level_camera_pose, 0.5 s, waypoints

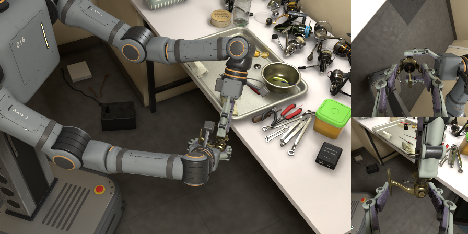R 98 947 778, 26 58 77, 95 0 -32, 80. L 130 894 800, -19 82 -53, -27 -57 -78, 54. Camera 1037, -1 73 69, 100 1 0
R524737444526558577595500468080 L532723450481582447473443422054

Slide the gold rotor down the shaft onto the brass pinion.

R525736445526557578595499468074 L532726448483582446473443422051
